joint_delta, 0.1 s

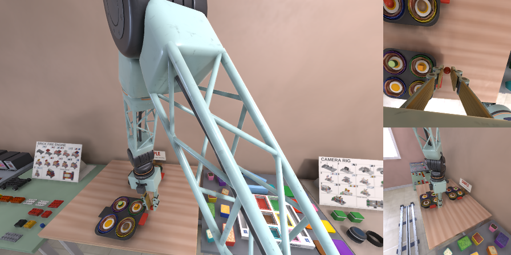R joints -47 36 119 0 25 50, 479 483 923, 1 0 -100, -3 -100 0, 25. Torso joints 136. Base. Camera 71 221 1597, 89 11 -44, 12 -99 0

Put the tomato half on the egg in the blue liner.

R468497475504531528499 B500500500
